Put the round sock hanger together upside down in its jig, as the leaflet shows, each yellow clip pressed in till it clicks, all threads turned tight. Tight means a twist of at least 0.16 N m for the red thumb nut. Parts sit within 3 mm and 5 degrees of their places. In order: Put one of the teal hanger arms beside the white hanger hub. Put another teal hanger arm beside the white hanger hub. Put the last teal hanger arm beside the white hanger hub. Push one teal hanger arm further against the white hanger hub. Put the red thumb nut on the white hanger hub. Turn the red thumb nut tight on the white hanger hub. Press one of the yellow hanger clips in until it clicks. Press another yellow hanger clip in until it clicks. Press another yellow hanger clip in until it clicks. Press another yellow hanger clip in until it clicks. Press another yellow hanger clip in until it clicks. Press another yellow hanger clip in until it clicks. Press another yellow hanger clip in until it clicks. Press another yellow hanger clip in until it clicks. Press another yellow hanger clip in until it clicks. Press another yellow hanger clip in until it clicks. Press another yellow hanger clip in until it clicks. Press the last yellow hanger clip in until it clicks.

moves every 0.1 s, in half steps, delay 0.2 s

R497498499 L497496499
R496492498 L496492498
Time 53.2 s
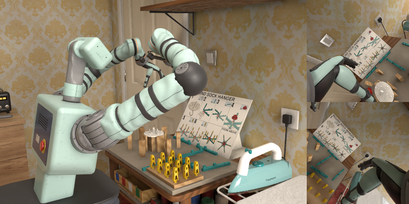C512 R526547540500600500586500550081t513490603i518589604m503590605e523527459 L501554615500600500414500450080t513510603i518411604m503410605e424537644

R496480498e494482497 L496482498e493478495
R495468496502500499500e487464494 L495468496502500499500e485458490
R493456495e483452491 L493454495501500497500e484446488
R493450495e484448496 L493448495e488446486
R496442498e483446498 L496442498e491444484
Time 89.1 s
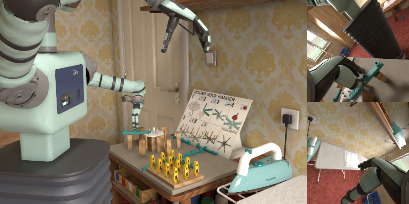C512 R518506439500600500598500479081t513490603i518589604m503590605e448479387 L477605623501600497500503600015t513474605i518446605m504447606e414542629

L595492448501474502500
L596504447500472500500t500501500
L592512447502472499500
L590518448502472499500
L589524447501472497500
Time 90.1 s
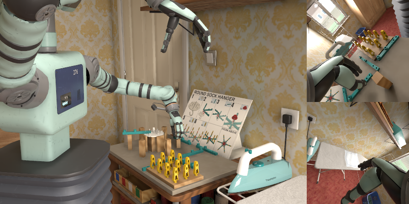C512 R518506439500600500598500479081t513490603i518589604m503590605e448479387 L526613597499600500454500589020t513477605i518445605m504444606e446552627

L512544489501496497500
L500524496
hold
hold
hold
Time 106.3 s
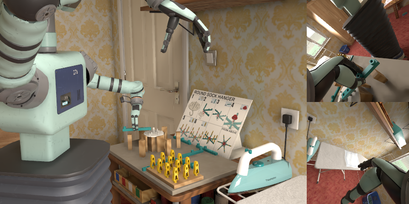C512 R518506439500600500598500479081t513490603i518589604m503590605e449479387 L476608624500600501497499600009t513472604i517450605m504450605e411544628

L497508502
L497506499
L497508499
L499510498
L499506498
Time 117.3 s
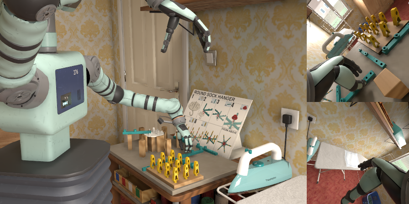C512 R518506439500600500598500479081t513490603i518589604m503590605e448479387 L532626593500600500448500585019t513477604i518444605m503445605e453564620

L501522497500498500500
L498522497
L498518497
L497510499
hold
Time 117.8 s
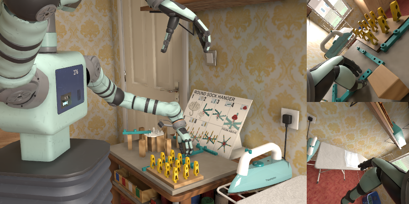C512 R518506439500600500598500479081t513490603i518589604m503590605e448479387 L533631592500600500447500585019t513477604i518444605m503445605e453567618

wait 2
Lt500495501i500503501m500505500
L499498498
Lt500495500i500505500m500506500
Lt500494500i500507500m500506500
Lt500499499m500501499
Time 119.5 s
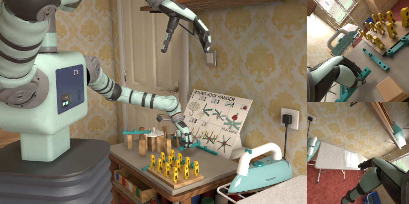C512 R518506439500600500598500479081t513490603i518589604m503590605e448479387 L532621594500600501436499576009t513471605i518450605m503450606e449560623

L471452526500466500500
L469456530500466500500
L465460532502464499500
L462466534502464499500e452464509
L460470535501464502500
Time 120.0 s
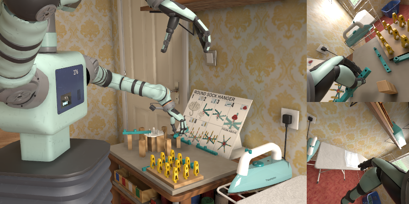C512 R518506439500600500598500479081t513490603i518589604m503590605e448479387 L525608601499600501413499550009t513471605i518450605m503450606e438544630

L459474537501464502500
L458478540503466501500
L457482541503464501500
L457484541502464499500
L457488541502464499500
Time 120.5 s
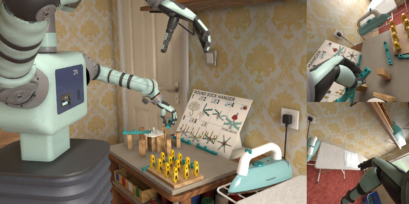C512 R518506439500600500598500479081t513490603i518589604m503590605e448479387 L515601611498600502402498518009t513471605i518450605m503450606e424536631

L457492541503464501500
L457494541504466500500
L457498541504466500500e453536478
L457504541503464501500e455552473
L457512538502464499500
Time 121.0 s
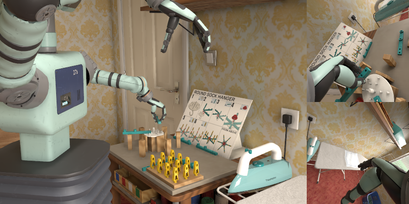C512 R518506439500600500598500479081t513490603i518589604m503590605e449479388 L503598623498600503401499483009t513471605i518450605m503450606e410538629

L463522533502466499500
L473530525503470501500
L486534512503480501500
L495532503
L497518499500498500500
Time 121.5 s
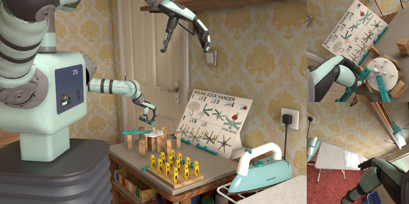C512 R518506439500600500598500479081t513490603i518589604m503590605e449479387 L493604633497600504412500453009t513471605i518450605m503450606e400549622

hold
hold
L498496497
hold
hold
hold
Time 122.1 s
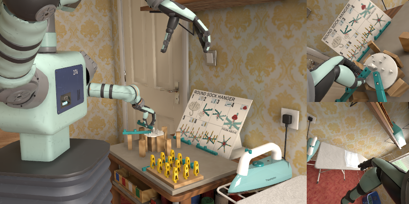C512 R518506439500600500598500479081t513490603i518589604m503590605e449479387 L493609634497600504414500449009t513471605i518450605m503450606e400553621

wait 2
L498500501504504500500
L499504503506506499500
L498504501503504498500
L497504499
L497508499
L499510498
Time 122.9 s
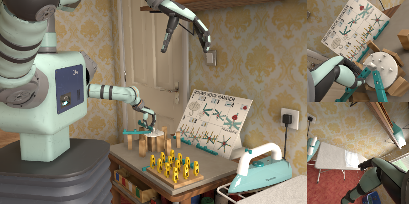C512 R518506439500600500598500479081t513490603i518589604m503590605e449479387 L493610634498600507412502452009t513471605i518450605m503450606e400554620

L499508498
hold
hold
hold
hold
hold
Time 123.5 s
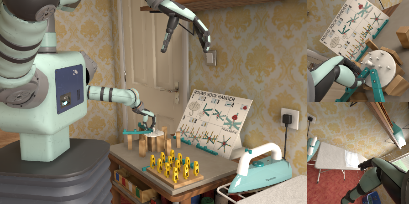C512 R518506439500600500598500479081t513490603i518589604m503590605e449479387 L493612634498600507412502452009t513472605i518450605m503450606e400556620

hold
Lt500491497i500505498m500504498
Lt500501500i500501500m500501500
L500496500i500499500m500499500
L500492500t500501500i500498500m500498500
L497474499t500501500i500498500m500497500
L503454501t500502500i500497500m500497500
L526446517t500504500i500496500m500496500
L553452532497498499500t500503500i500498500
L570476543496496498500i500499500
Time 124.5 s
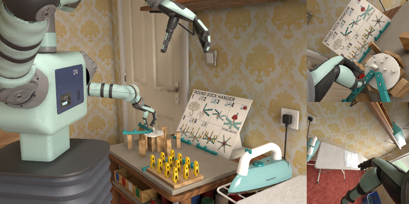C512 R518506439500600500598500479081t513490603i518589604m503590605e449479387 L494606635498600507412502452016t512475605i518446605m503446606e400552621

L581500548496496498500
L581518548497498499500
L578528548497498499500
L571540544
L564552539498498497500
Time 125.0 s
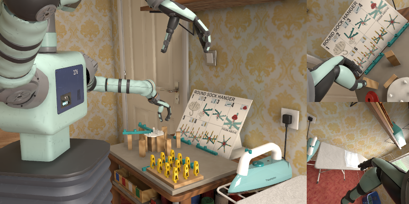C512 R518506439500600500598500479081t513490603i518589604m503590605e448479387 L515605647498600503414500450020t512477605i518445605m503444606e419550628

L550564531498496497500
L534570522
L518558511
L505542501499500498500
L498520497
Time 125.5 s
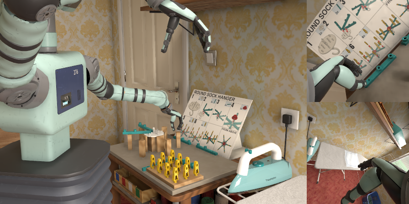C512 R518506439500600500598500479081t513490603i518589604m503590605e448479387 L529622657499600500415499448020t512477605i518445605m503444606e440560624

L496504498
hold
hold
hold
hold
hold
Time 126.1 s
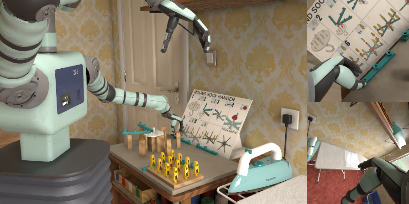C512 R518506439500600500598500479081t513490603i518589604m503590605e448479387 L530626657500600500415500448020t512477605i518445605m503444606e442563622

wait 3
L497496499
hold
hold
L499510498
L499522498
L499522498502498499500
L498518497
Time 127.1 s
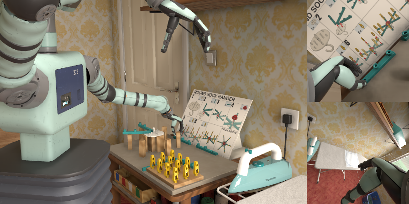C512 R518506439500600500598500479081t513490603i518589604m503590605e448479387 L530627657500600500415500448020t512477605i518445605m503444606e443564622

hold
L497498499500500500500
hold
L499496498
Lt500496500i500503500m501504499
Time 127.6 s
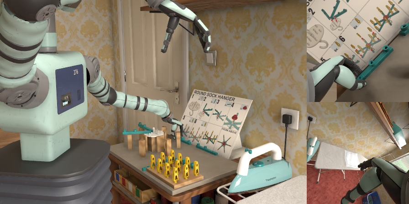C512 R518506439500600500598500479081t513490603i518589604m503590605e448479387 L530632657500600500415500447020t512477605i518445605m503444606e444566621

L499498498t500493500i500505500m501506499
L497500499i500505500m500506500
Lt500494500i500505500m500505500
Lt500496499i500502500m500501500
Lt501490496i500505498m500502498
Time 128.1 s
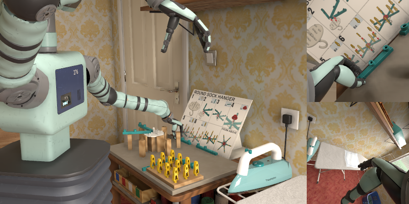C512 R518506439500600500598500479081t513490603i518589604m503590605e448479387 L530632657500600500415500447011t512473605i518449606m503449606e444566620

Lt502484494i499509496m500504497
Lt502483493i499511495m500505497
L499492498i499511496m500506498
L498474497500504500500
L496450498500508500500t501484494
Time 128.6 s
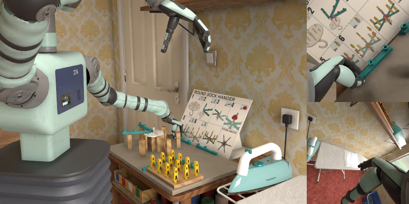C512 R518506439500600500598500479081t513490603i518589604m503590605e448479387 L530632657500600500415500447009t513471604i517450605m503449605e444566620

L494428497500518500500
L491416492498528501500
L485412481498532501500
L478412473497534499500
L468420465496536500500
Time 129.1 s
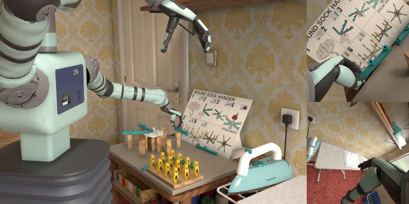C512 R518506439500600500598500479081t513490603i518589604m503590605e448479387 L529616655499600500408499462009t512471604i517449605m503449605e439558626

L461428456497536502500e453464511
L454440448497534499500
L447452440496534500500
L443466436497534502500
L439478434497536502500
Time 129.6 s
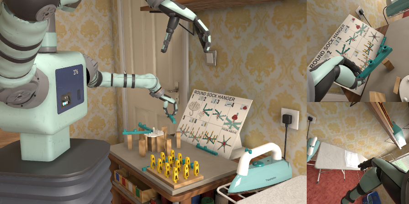C512 R518506439500600500598500479081t513490603i518589604m503590605e448479387 L519598644499600499400499494009t512471604i517449605m503449605e426546630

L438490432496536500500
L440502431496534500500
L441514433496534500500
L443524436496536500500
L452538444496534500500t501485495m501506497
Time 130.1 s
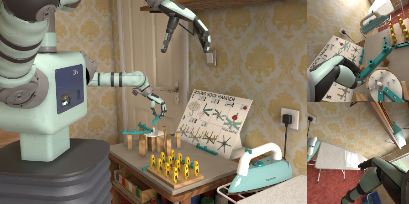C512 R518506439500600500598500479081t513490603i518589604m503590605e449479387 L503595626498600498404499526009t512471604i517449605m503449605e411545628

L462548457496530500500
L479544475498518501500
L492534491498506501500
L496518498
hold
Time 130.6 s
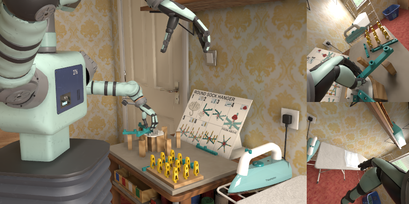C512 R518506439500600500598500479081t513490603i518589604m503590605e449479387 L493607615497600496413500549009t512471604i517450605m504449605e404552623

L499496498
hold
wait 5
L498500501499502498500
L498504501499502494500
L499506498
